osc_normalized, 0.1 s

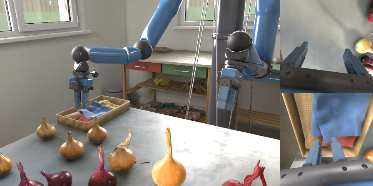R 623 -386 76, 12 0 -99, -24 97 -3, 28. L 475 195 143, 38 0 -93, 93 0 38, 90. Base. Camera 1262 435 452, -75 -58 -31, -60 80 -3

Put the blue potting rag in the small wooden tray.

[0.005, 0.000, -0.025, 0.006, 0.011, 0.023, 0.41, 0.000, 0.000, 0.000, 0.000, 0.000, 0.000, -0.92, 0.000, 0.000, 0.000]
